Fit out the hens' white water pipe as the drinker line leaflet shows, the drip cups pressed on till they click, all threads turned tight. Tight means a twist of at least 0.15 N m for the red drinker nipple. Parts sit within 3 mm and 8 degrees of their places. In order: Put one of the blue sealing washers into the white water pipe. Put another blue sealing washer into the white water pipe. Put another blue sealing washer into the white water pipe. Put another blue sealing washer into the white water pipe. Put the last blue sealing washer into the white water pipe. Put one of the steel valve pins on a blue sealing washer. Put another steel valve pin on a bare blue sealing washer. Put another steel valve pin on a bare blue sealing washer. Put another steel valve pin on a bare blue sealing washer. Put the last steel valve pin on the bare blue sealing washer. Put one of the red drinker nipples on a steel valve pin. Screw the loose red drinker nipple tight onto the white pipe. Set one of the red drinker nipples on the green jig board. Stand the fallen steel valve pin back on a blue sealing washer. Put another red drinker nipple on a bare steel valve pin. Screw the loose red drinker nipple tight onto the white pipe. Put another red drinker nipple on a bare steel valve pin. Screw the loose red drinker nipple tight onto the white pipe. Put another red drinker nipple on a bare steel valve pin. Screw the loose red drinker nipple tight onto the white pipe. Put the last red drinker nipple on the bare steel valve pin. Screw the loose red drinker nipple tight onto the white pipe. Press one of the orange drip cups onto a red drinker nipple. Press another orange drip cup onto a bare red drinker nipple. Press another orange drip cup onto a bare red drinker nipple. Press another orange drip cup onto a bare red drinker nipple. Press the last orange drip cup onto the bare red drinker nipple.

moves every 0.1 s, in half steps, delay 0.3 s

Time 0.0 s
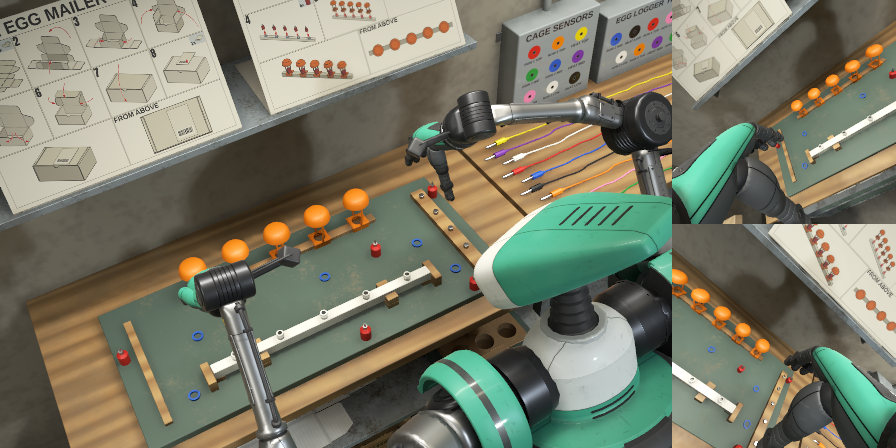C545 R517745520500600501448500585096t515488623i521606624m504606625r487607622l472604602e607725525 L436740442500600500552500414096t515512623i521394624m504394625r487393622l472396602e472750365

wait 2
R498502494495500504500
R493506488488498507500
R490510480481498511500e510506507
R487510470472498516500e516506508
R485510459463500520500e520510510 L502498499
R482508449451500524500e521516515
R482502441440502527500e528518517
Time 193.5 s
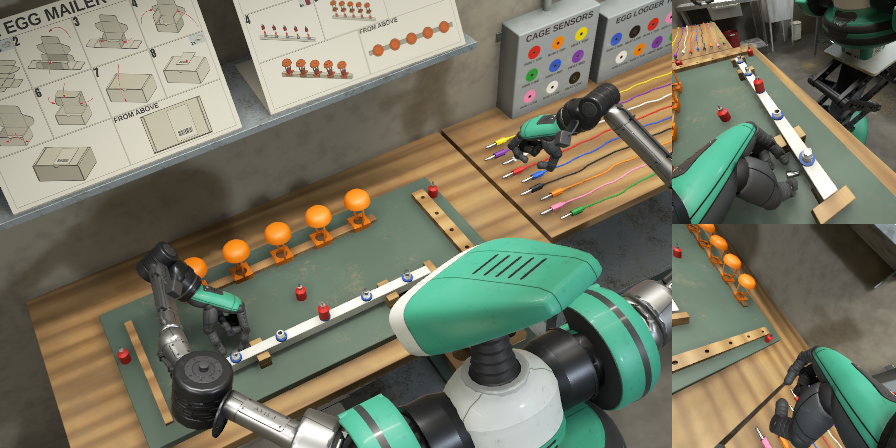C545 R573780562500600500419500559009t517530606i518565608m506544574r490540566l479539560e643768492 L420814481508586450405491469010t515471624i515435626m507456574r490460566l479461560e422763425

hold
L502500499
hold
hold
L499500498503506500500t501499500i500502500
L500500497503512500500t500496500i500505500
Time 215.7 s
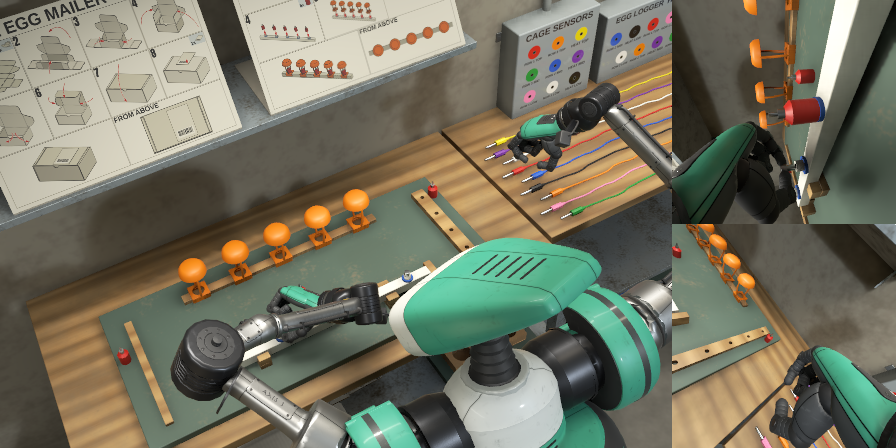C545 R573780562500600500419500559009t517530606i518565608m506544574r490540566l479539560e643768493 L442806483427561470544509411001t518466606i518444608m507456567r490458559l478460554e428744425

hold
hold
L500502500
L500506500
L499506498
L499506498
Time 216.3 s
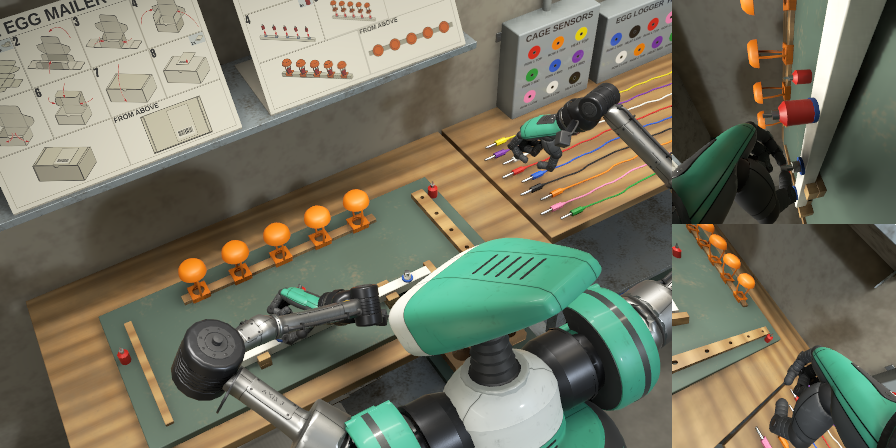C545 R573780562500600500419500559009t517530606i518565608m506544574r490540566l479539560e643768493 L442807483427561470544509411001t518466606i518444608m507456567r490458559l478460554e428744426

L500504500
L500504500t501498500i501504497
L500504500t501497500i501505497
Lm500500499r500499499l500499499
Lt502496499i501506497m500500498r500499498l500499498
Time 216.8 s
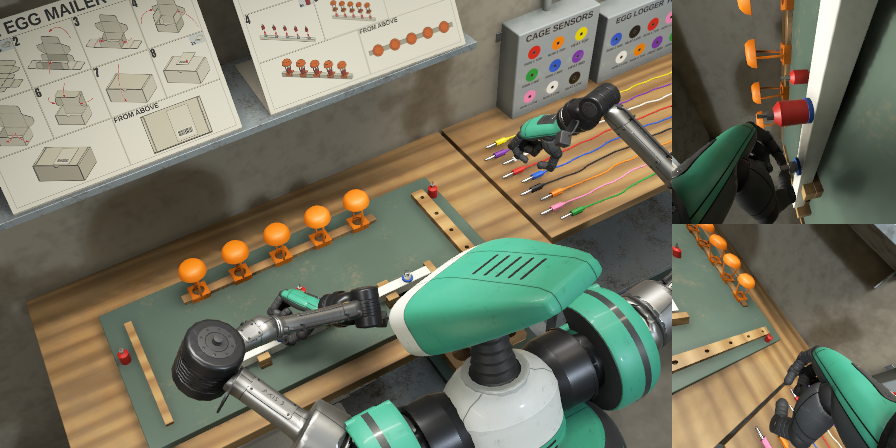C545 R573780562500600500419500559009t517530606i518565608m506544574r490540566l479539560e643768493 L442808483427561470544509411001t517465606i518444608m507456567r490458559l478460554e428745426

Lt503495499m500500497
Lt502496499i501505497m500500498
L499502498t501499500i501502499m500500501r500500501l500500501
Lt500501500i500499500m500500502
L499500498t500502500i500499500
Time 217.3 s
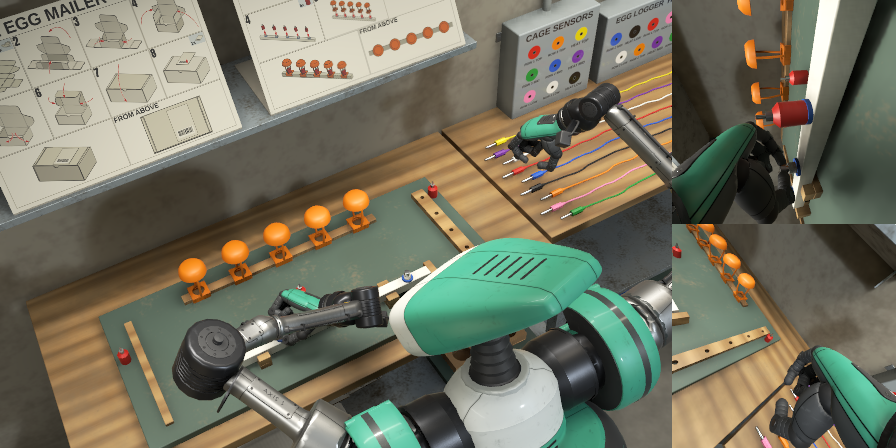C545 R573780562500600500419500559009t517530606i518565608m506544574r490540566l479539560e643768493 L442808483427561470544509411001t516465606i519444608m507456565r490457558l478459552e428745426

Lt500503500i499498500
Lt500503501i499498500
Lt500506501i499493500m500500502r500501501l500501501
L500498500t501504501m500501505r500500502l500500502
Lm500500506r500500502l501502503
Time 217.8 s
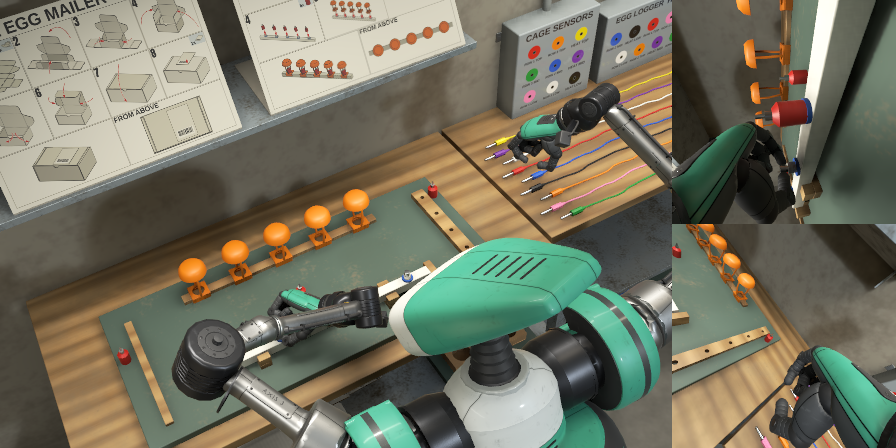C545 R573780562500600500419500559009t517530606i518565608m506544574r490540566l479539560e643769493 L442809483427561469544509411003t516467606i518442608m507456566r490457559l478459553e428745426

Li500498500m500500505r500500502l501501503
L500498500t501500500m499500503r500503504
Lt501502500i500497500m499500502l500500502
L500494500t500503500i499496500r500502503
L500488500m500500501r500500502l500500502
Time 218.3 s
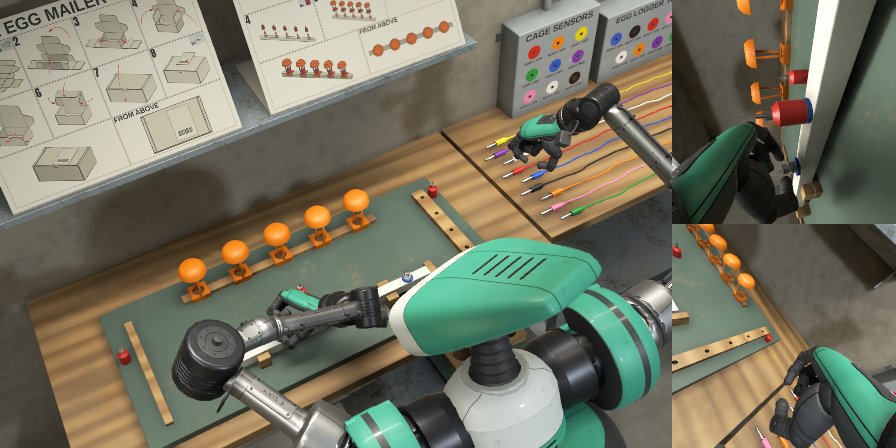C545 R573780562500600500419500559009t517530606i518565608m506544574r490540566l479539560e643768493 L442809483427561470544509411012t516472607i518435608m507456572r490458561l478460556e428745426

L500470500
L502456506502500496500r500499501
L510460537509498476500e499486486
L517474570520496453500l501501501
L520490587528494434500
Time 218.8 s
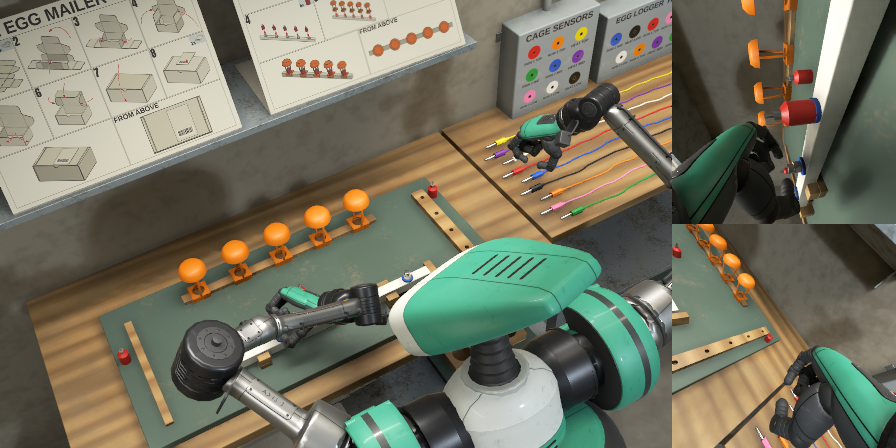C545 R573780562500600500419500559009t517530606i518565608m506544574r490540566l479539560e643768493 L442806483427561470544509411017t517475607i517431608m506456574r490460565l478460559e428744425

L515506588534492425500
L513516585539492421500e472542476
L511524579537494425500
L510530557528496447500
L505536531517496470500
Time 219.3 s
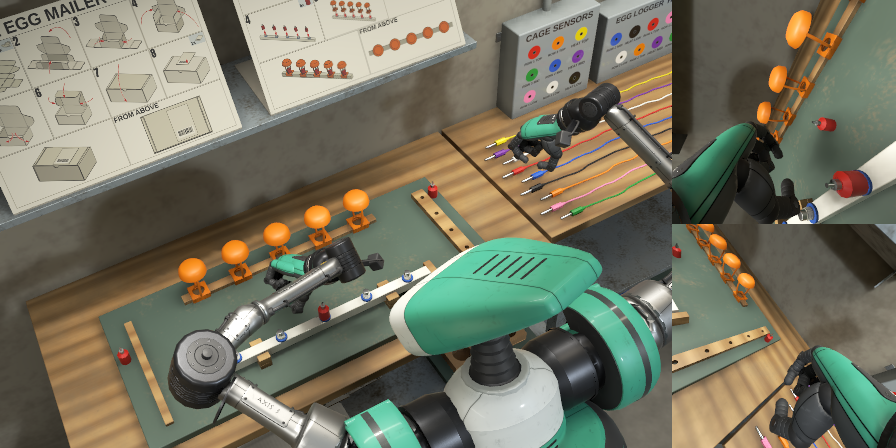C545 R573780563500600500419500559009t517530606i518565608m506544574r490540566l479539560e643768492 L447801500460590481551504414017t517475607i517431608m506456574r490460566l479461560e425747422

L502524513509498486500
L502510503
hold
hold
hold
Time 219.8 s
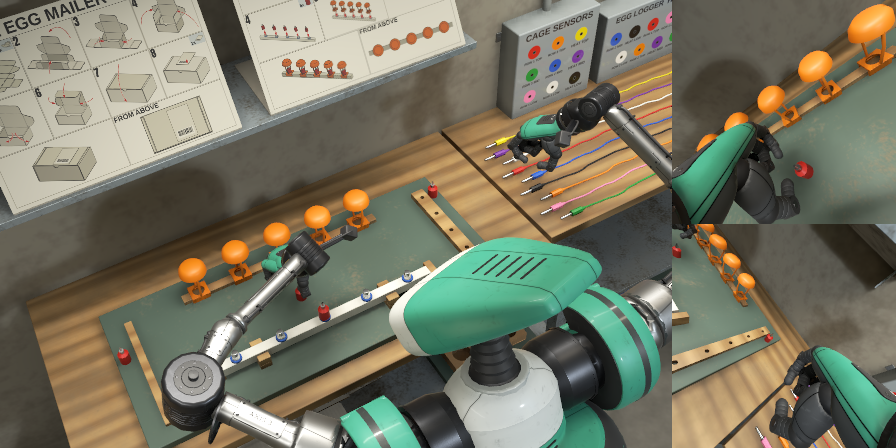C545 R573780563500600499419500559009t517530606i518565608m506544574r490540566l479539560e643768492 L451808513500600499556500417017t517475607i517431608m506456574r490460566l479461560e421755419

hold
L504514505
L506528508
L506540508
L504544505
L503536500
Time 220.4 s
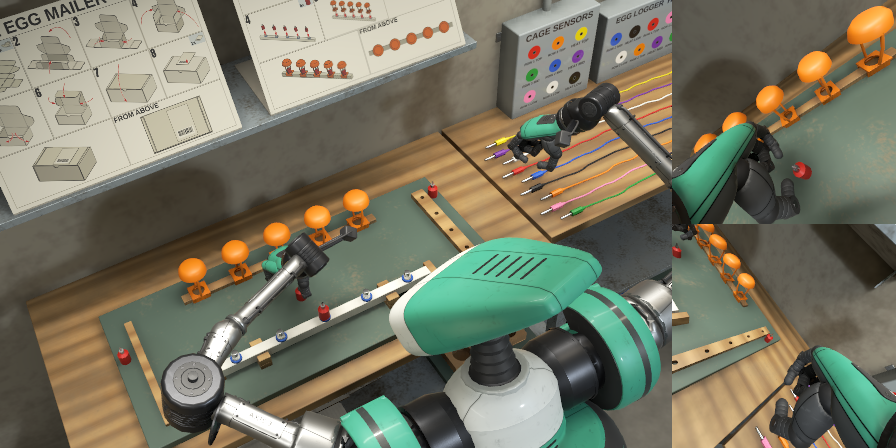C545 R573780562500600500419500559009t517530606i518565608m506544574r490540566l479539560e643768492 L451809514500600500556500417017t517475607i517431608m506456574r490460566l479461560e421756419

L502522499
L500508500
hold
hold
Lt501497500i501503500
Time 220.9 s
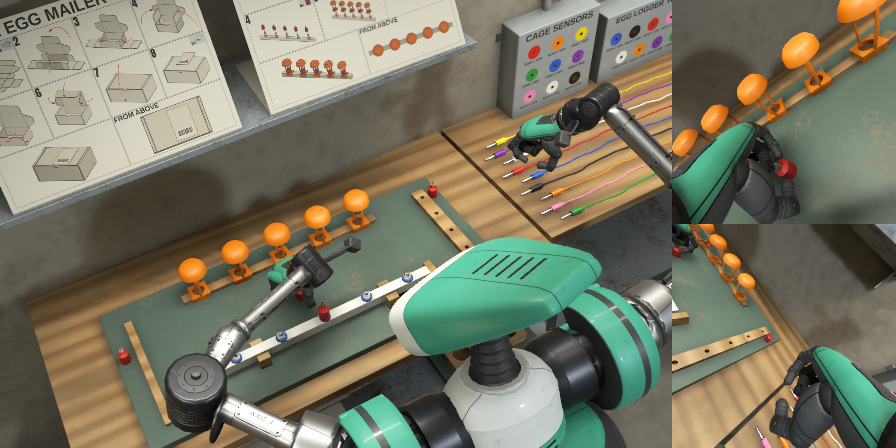C545 R573780562500600500419500559009t517530606i518565608m506544574r490540566l479539560e643768492 L452819515500600500556500417017t517475607i517431608m506456574r490460566l479461560e421760421

Lt501495500i501505500
Li501505500
Li500505500
Li500505500
Lt500503499i500501499
Lt500499498i501503498m500500499r500500499l500500499
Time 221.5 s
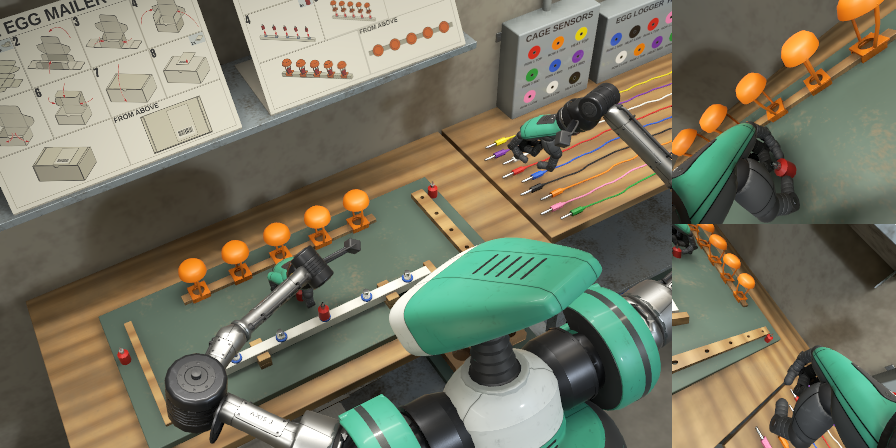C545 R573780562500600500419500559009t517530606i518565608m506544574r490540566l479539560e643768492 L452819515500600500556500417011t518471607i518435608m506456574r490460566l479461560e421760421

Lt500494497i501506497m500500497r500500497l500500497
L499496498t500492497i501508496l501500497
L500480497m500500497r500500497e503488500
L502460496500492500500t501492497i502510496m500500497r500500497l501499497e504476499
L502438489500458500500m500500497e514468515
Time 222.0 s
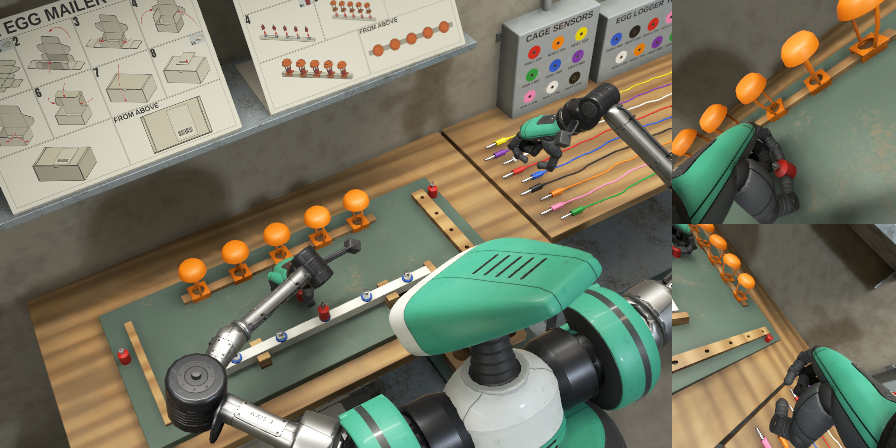C545 R573780562500600500419500559009t517530606i518565608m506544574r490540566l479539560e643768492 L452819515500600500556500417009t517471606i518438607m506456573r490460565l479461559e421760421

L499424478502424499500m500500497r500500497l500500498e527456533
L498432464500404500500m500500497r500500497l500500498e532458543
L497448452500400500500e534464539
L497466445498400501500m500500497r500499498l500499498e534456529
L495478439498400501500e544430519
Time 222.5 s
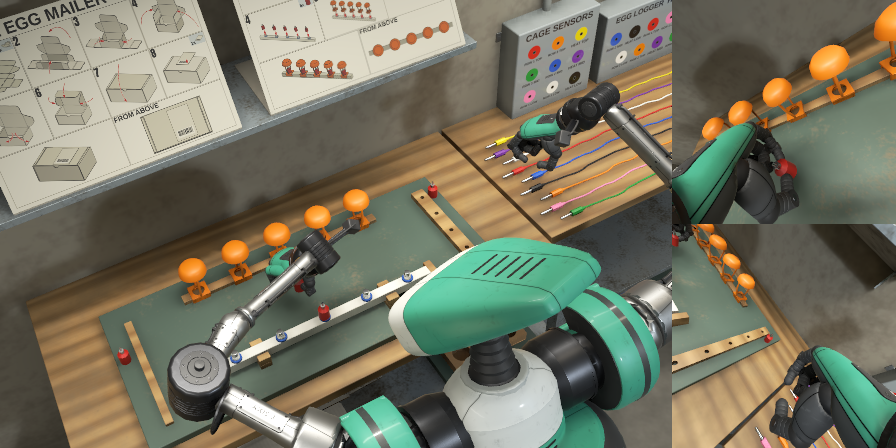C545 R573780562500600500419500559009t517530606i518565608m506544574r490540566l479539560e643768492 L452808513501600500576499435008t518470606i518438608m506456568r491460560l479460555e424753424

L496490434498400501500e550420510
L494494432500398500500m500499498r499499499l500499499e546428501
L492504429500398500500e535448497
L490506430499402498500e516472491
L491512437499418498500r500499499l500499499e498492487
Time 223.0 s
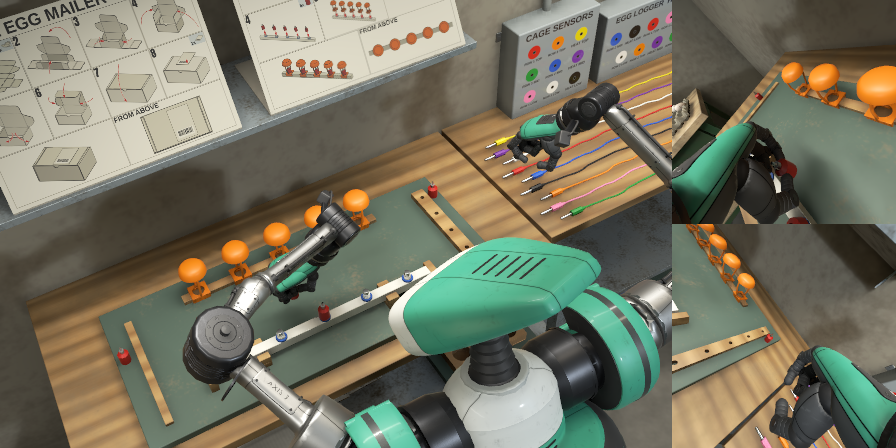C545 R573780563500600500419500559009t517530606i518565608m506544574r490540566l479539560e643768492 L450800499500600501599500517008t518470606i518438608m506456564r491459558l479460552e434739430

L495518449497440500500e498492487
L497512470497466500500e504488492
L499504488
hold
L498500501500500500500
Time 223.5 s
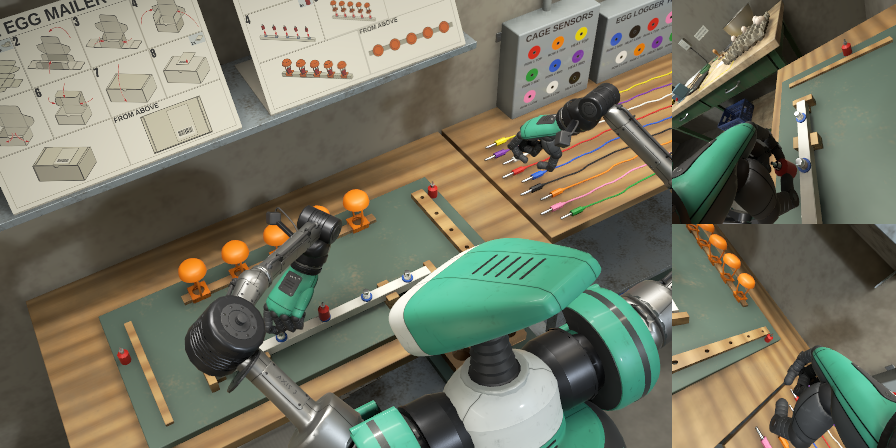C545 R573780562500600500419500559009t517530606i518565608m506544574r490540566l479539560e643769493 L449802482500600501560499580008t518470606i518438608m506455563r490458556l478458551e437732427

L498500501501500502500
L494502505505500506500e514486502
L486506508507500512500e528472504
L484508509508500514500e531470505
L490508507506500511500e531472505
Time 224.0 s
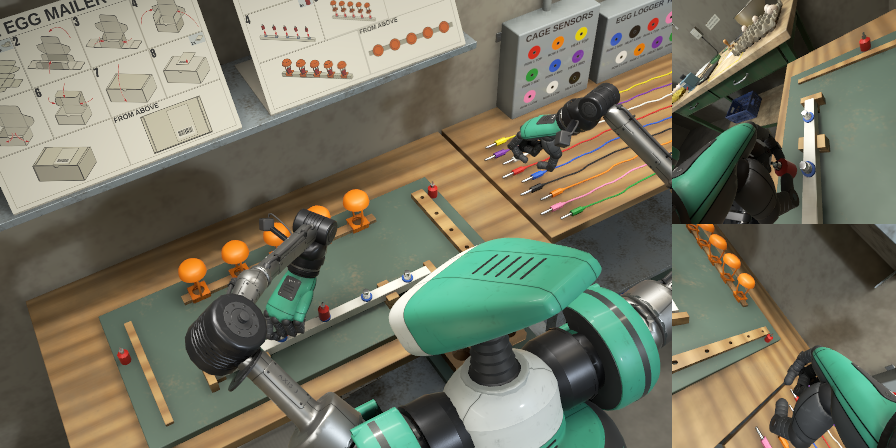C545 R573780562500600500419500559009t517530606i518565608m506544574r490540566l479539560e643768493 L448803481500600500555500584008t518470606i518438608m506455563r490458556l478458551e438731427

L497512502506500511500e543466508
L500516500507500510500e555460507
L502510499505500506500e540470503
Le517488500
hold
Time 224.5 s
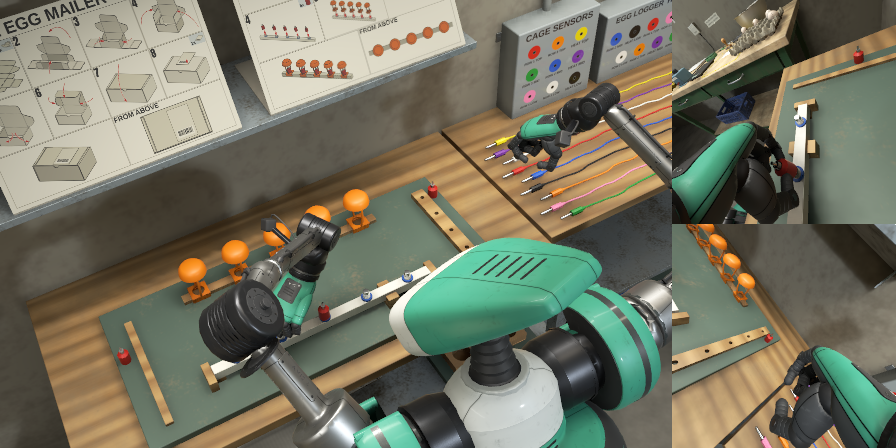C545 R573780562500600500419500559009t517530606i518565608m506544574r490540566l479539560e643768492 L445806483490599505555501584008t518470606i518438608m506455563r490458556l478458551e446724428

L499500498500500500500
hold
L500502500
L497506500499500498500e490508503
L496506501493500490500e472522503
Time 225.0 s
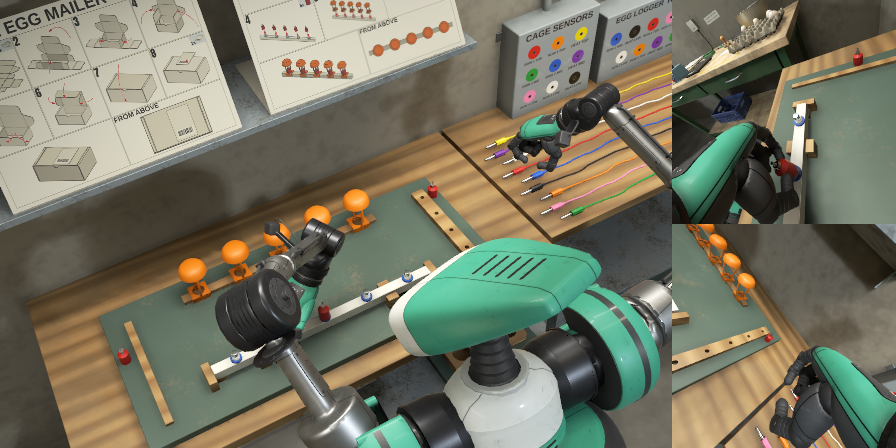C545 R573780562500600500419500559009t517530606i518565608m506544574r490540566l479539560e643768492 L445807483487599508554501584008t518470606i518438608m506455563r490458556l478458551e451720429

L494504502487500480500e460534503
L496504501487500480500e462534503
L497506500493500488500t499493497i502511494r500499500e472528503
L500504500496500495500
L500504500
